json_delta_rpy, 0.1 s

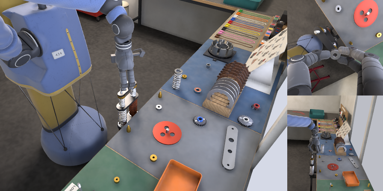R 653 -106 192, 0 0 -100, 76 -65 0, 18, tips 0 -24 159, 15 17 160, -15 17 160. Base. Camera 1088 -664 782, -38 63 -68, 84 54 3

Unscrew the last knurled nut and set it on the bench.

{"arm": {"position": {"x": 10.6, "y": 3.9, "z": -11.5}, "rotation": {"roll": 0.1, "pitch": 0.0, "yaw": -9.8}, "grip": 0.03}}
